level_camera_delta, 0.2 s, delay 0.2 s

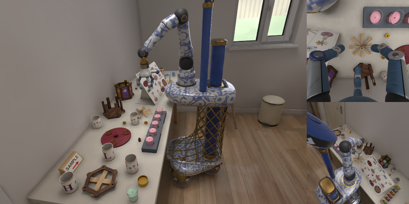R -83 465 1143, 2 100 -1, -66 0 -75, 74, tips 0 -45 146, 39 22 146, -39 22 146. Base. Camera 1491, -4 46 89, 100 8 0

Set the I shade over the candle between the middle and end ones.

R469440576501500500501t500500500i500500500m500500500 B500500500
